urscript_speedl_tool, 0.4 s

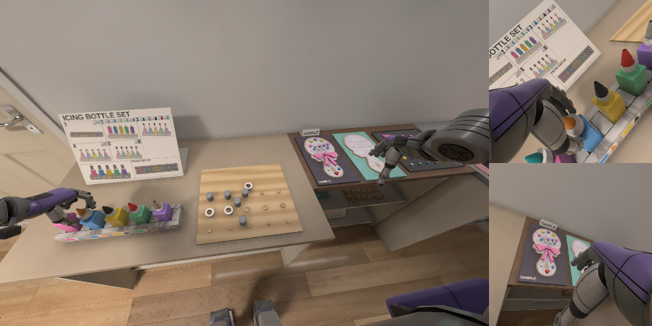R 394 368 313, 0 100 0, 34 0 94, 96, tips 15 -12 123, 21 106 124, 4 106 125, -13 107 122. L -513 492 222, -1 100 -1, -19 -1 -98, 39, tips 15 -20 124, 24 -74 125, 6 -74 125, -10 -41 66. Base. Camera 1430, 0 75 66, 100 0 0

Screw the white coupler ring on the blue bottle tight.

speedl(in_tool([0.000, 0.000, 0.000, 0.00, 0.00, 0.00]), a=5) # right
rq_move(0) # right
set_thumb([0.000, 0.000, 0.000]) # right
set_index([0.000, 0.000, 0.000]) # right
set_middle([0.000, 0.000, 0.000]) # right
set_ring([0.000, 0.000, 0.000]) # right
speedl(in_tool([0.003, -0.001, 0.001, -0.01, 0.00, -0.85]), a=5) # left
rq_move(152) # left
set_thumb([0.000, 0.000, 0.000]) # left
set_index([0.000, 0.000, 0.000]) # left
set_middle([0.000, 0.000, 0.000]) # left
set_ring([0.000, 0.000, 0.000]) # left
set_base([0.000, 0.000, 0.000])
